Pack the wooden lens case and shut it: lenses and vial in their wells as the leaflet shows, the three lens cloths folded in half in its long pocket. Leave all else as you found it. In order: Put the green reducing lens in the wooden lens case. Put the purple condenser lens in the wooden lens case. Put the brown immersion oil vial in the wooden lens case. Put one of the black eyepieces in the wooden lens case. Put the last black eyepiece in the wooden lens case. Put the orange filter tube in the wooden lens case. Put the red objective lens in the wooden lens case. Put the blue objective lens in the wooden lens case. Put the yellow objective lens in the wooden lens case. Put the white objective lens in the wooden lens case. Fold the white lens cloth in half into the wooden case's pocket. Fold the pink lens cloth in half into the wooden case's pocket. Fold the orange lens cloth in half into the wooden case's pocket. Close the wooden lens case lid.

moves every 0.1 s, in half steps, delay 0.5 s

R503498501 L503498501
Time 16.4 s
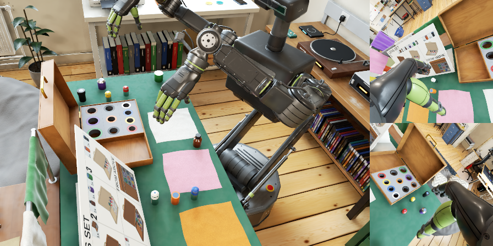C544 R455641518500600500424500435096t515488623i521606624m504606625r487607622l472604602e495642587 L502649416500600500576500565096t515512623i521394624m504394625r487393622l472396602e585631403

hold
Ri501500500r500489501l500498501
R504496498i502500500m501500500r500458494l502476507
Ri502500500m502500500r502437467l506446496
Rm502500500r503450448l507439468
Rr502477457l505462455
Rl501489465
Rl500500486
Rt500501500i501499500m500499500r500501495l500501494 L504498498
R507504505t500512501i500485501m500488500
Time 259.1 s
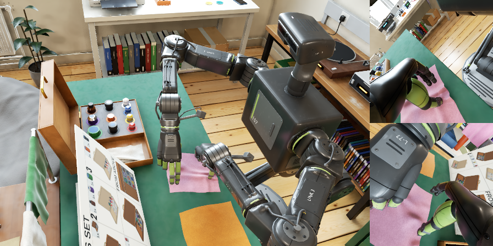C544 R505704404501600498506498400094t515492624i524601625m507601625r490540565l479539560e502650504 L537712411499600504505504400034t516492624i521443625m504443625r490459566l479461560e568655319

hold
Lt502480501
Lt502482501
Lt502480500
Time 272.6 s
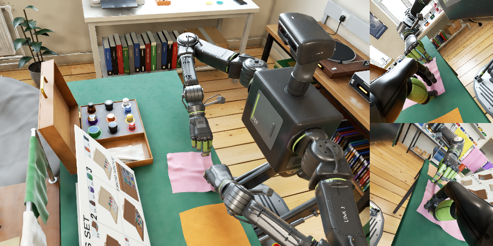C544 R534710427509595471520470407000t515547622i524547624m505547624r490543556l478542551e516664538 L543709393491595530519531407014t510473625i521443625m504443625r490459566l479461560e603665306

R463498482504502500500t499499499i500499500m499501501r500501498 L498500508
R463498482508504502500t499497500i500501500m500502501r500500501l500500501 L495498516497500499500
R463498482509504504500t500497500m500502501r500499503l501499503 L496498523495502498500
R461498483509504504500r500499504l501498504 L496498525492502498500
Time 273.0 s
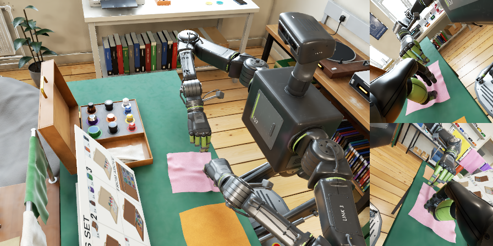C544 R530703426509595471520470407000t515547622i524549625m506548624r490543555l478542551e515660537 L542706397491595530519531407015t510473625i521443625m504443625r490459566l479461560e600663306

R461498483511504503500r500499504 L496498525489504497500
R461496483511504503500t500499500r500499503l501499502e483482468 L496498525487504498500e454480516
R463496482508504502500i501502501e484482468 L496500525487504498500e454476516
R464498481508504502500l501500501 L497500524488504500500
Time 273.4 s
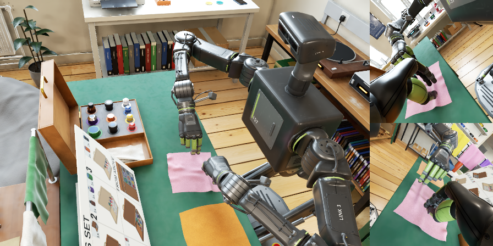C544 R522703422507597476518475405000t515544622i525549625m505549624r490543555l478542551e511660531 L541706400492596528519529406015t510473625i521443625m504443625r490459566l479461560e596663307

R469498476511504503500t500499500l500500501 L498498526488504500500
R475500468511504503500 L497498527489504497500
R483500461509504504500m500501501 L496500525489504497500
R493500458509504504500 L497500524487506498500
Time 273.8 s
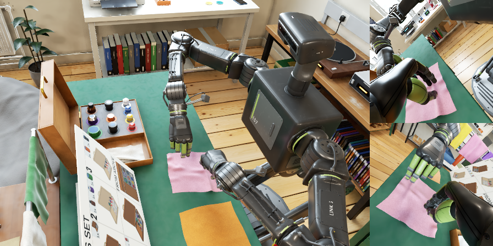C544 R513703418505598483516482403000t515543622i525548625m505549624r490542560l479541554e508657525 L540706404494598520517520404015t510473625i521443625m504443625r490459566l479461560e586659310

R499498462508502502500 L499498523490504499500
R500498468508502502500 L499498519492504498500
R501498477505502502500 L499498514495502498500
R500498484503502501500 L500498512496502500500
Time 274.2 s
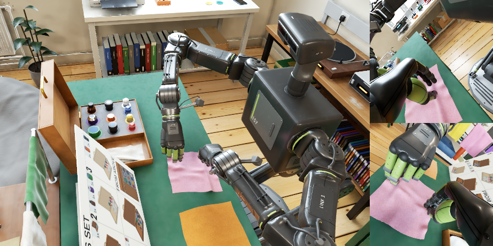C544 R507703412503599490513490401000t515543621i525550626m505550625r490542560l478541555e504654515 L539707410497599512514512402015t510473625i521443625m504443625r490459566l479461560e576655314

R501498493t500500501m500499500
Ri499500500
Rt500501501
Rt500501500
